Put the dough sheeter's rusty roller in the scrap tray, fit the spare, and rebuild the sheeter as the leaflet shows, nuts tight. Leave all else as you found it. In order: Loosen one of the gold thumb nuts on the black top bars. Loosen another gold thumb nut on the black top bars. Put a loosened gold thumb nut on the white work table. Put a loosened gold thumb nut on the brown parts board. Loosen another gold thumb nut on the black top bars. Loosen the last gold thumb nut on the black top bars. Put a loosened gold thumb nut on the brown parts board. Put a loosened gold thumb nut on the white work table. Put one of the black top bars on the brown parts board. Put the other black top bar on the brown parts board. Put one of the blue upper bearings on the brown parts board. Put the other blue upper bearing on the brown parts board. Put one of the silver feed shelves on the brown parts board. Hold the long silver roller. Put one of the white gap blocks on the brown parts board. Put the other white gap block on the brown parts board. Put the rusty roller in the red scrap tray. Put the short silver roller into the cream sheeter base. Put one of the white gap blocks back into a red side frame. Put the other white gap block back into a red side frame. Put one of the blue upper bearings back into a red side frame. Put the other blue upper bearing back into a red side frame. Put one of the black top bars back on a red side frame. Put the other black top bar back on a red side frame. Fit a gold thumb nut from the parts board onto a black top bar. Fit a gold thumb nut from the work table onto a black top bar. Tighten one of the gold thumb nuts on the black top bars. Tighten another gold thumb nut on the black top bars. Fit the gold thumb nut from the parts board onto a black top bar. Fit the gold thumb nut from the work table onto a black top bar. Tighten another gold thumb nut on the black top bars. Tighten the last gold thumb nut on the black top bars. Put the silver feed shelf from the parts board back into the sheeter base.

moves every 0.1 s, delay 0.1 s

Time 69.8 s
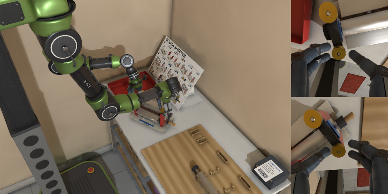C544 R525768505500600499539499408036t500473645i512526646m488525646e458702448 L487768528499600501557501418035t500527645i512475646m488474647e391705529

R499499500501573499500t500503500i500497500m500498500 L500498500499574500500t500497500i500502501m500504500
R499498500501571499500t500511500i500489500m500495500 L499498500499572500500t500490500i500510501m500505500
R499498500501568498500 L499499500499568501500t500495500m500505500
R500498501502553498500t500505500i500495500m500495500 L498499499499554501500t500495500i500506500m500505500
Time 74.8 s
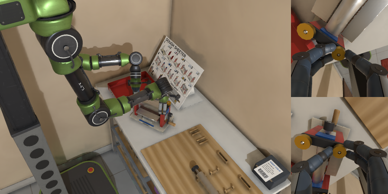C544 R525768506500600499492499400019t500481645i512515646m488518646e450704444 L488768529499600501512501401016t500517644i512485645m488483646e401702531

R497499499501426501500t500512495i500496498m500493497 L499498501500426498500
R497499499501427501500t500513495i500495498m500492497 L499499500500427498500
R498498498500429502500m500492497 L499499500500429498500
R498498498500441502500t500507498i500497499m500495499 L500498500500441498500t500493498i500504499m500506499
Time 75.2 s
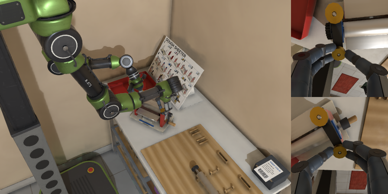C544 R525768506501600500567499426017t500482644i512514645m488517646e461701450 L488768529498600501580502440016t500517644i512485645m488483646e389705528

R498498498499462502500t500501500i500499500m500499500 L500498500500462497500t500499500i500501500m500501500
R499498498499491501500t500498500i500501500m500501500 L500498499500491498500t500501500i500499500m500499500
R499499498499521500500t500497500i500503500m500503500 L499499499500522499500t500503500i500497500m500498500
R499499498500544500500t500496500i500504500m500504500 L499499499500545500500t500504500i500496500m500497500
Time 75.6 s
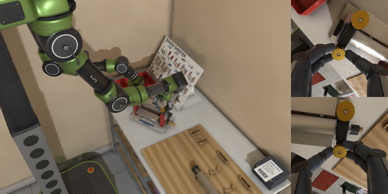C544 R525768506500600500594500467019t500480645i512515645m488518646e468697455 L488768529499600500599501486018t500518645i512484646m488481647e384706527

R499499499500560500500t500494500i500508500m500506500 L499499499500560499500t500507500i500492500m500494500
R499499500500568500500i500510501m500506500 L500499499500568499500t500508500i500492500m500494500
R499499500501572500500 L500499499499572499500t500505501
R499499500501573500500t500498500 L500499499499574499500i500497501
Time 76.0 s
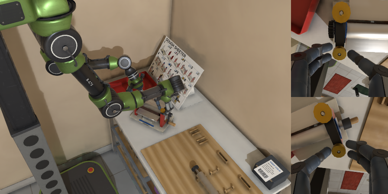C544 R525768505500600499562499421031t500474645i512522645m488524646e461701450 L487768529499600501576502435031t500525645i512477646m488476647e389705528

R499499500501574500500i500502501 L500499499498574499500
R499499501501573499500t500504501i500496501m500496501 L499498499499573500500t500495500i500504501m500505500
R499498501501570498500t500508501i500493501m500493501 L499498500499571500500t500489500i500510500m500508500
R500498501501566498500t500504499i500497499m500497499 L498498500499567501500t500497499i500502499m500502499
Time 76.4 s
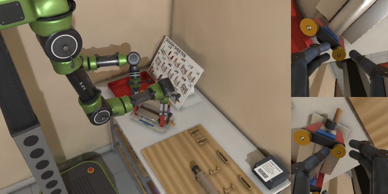C544 R525768505499600498485498401035t500473645i512526647m488525646e449705444 L488768529501600501505501400035t500527646i512475647m488475647e401702531

R500498501501548498500t500510497i500492498m500491498 L498498499499549501500t500498500i500502500m500501500
Rt500515494i500488496m500488496 Lt500498500i500502500m500501500
Rt500515495 L499499499t500491498i500507499m500506499
R498499500501501499500i500492498m500490497 L499499500500501500500t500486495i500511497m500510497
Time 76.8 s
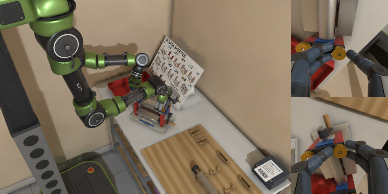C544 R525768506499600500433499426019t500481644i512517645m488518645e444706442 L487768529501600500448500415025t500521646i512480647m488479646e411698532

R498499500500483500500m500489497 L499499500501483500500t500485494i500511496m500511496
R498499499500463500500 L500499501501462500500m500509497
R498499500500445500500m500490497 L500499501500444500500t500486495i500510497
R498499500500434500500 L500499501500434500500
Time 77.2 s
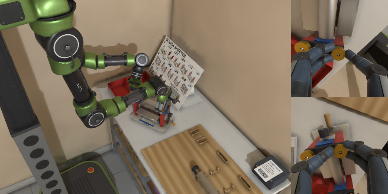C544 R525768506500600500442499418017t500482644i512515645m488516645e444706442 L487768528500600501459501409017t500518645i512484646m488483645e410699532

R498499500501429500500 L500499501500429500500
R498499500501426500500 L500499501500427499500
R498499499502426501500 L499499501499426499500
R498499499501425501500 L499499500500425498500
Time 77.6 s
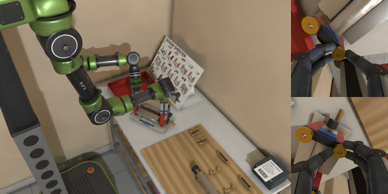C544 R525768506501600499512498401017t500481644i512514645m488516645e452704445 L488768529499600501531502405017t500518645i512484646m488483645e398703531

R498498498501427502500 L499499500500427498500
R498498498500429502500 L499499500500429498500
R498498498500441502500t500508498i500498500m500496499 L500498500500441498500t500492497i500505498m500505498
R498498498500461502500t500501500i500499500m500499500 L500498499500462498500t500499500i500501500m500501500
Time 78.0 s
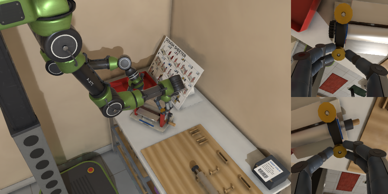C544 R525768506501600500580499440017t500481644i512514645m488515645e464699452 L488768529498600501590502457017t500518645i512485646m488483645e387705528

R499499498500490501500t500499500i500501500m500501500 L499498499500490498500t500501500i500499500m500499500
R499499499500520501500t500497500i500502500m500503500 L499499498500521499500t500503500i500498500m500498500
R499499499500544500500t500496500i500504500m500504500 L499499498500545499500t500504500i500497500m500497500
R499499499500560500500t500494500i500508500m500508500 L499499498500560500500t500507500i500492500m500493500
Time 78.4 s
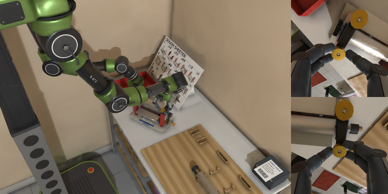C544 R525768506500600500592500461020t500479645i512516645m488517646e468697455 L488767529499600500598501479021t500520645i512483646m488482646e385706527

R499499500500568500500t500494500i500510500 L500499499499568499500i500491500
R499499500501572500500t500497501i500507501m500506501 L500499499499572499500i500494500
R499499501501573500500 L500499500498574499500i500497500
R499499501501574499500 L500498500499574499500m500498501
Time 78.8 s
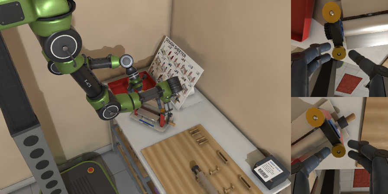C544 R525768505500600499545499411035t500473645i512525646m488524646e458702448 L487768529499600501562502421034t500526645i512475646m488475646e392704529

R499499501501573499500t500505500i500496500m500496500 L499498500499573500500t500496500i500505500m500504501
R499498500501571499500t500506500i500490500m500495500 L499498499499571500500t500495500i500504500m500503500
R499498500501566498500t500506500m500495500 L498498499499567501500t500496499i500504499
R500498501502549498500t500506500i500496500m500495500 L499498499499550501500t500496500i500504500m500505500
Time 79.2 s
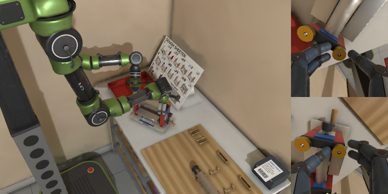C544 R525768505499600499466498406029t500476646i512522646m488523647e447705443 L488768529501600501485501401030t500524645i512477646m488477647e405701532

R500498502502529498500t500501499i500497500m500495500 Lt500496500i500504500
Rt500502499i500499500m500499500 L499499499500512501500t500497501
Rt500505498i500496499m500497499 Lt500497500i500504500m500504500
Rt500510496i500493497m500493497 Lt500497499i500502499m500503499
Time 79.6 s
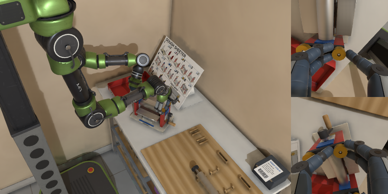C544 R525768506500600501430500429022t500480645i512517646m488519647e443706442 L488767528500600500445500416022t500520645i512481646m488481647e412698532

Rt500515495i500489496m500489496 Lt500492497i500506498m500507497
Rt500513495 Lt500489495i500507497m500510496
hold
Rm500489496 Lt500492497i500504499m500508498
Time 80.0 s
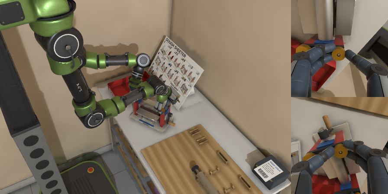C544 R525768506500600501429500429017t500483644i512515646m488519646e443706442 L488767528500600500444500417017t500518644i512485645m488482646e412697532

R497499500
Lm500509498
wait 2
R497499500499480500500 L499499501500480500500
R497499500499460500500 L499499501500460500500
R497499500499442500500 L499499501500442500500
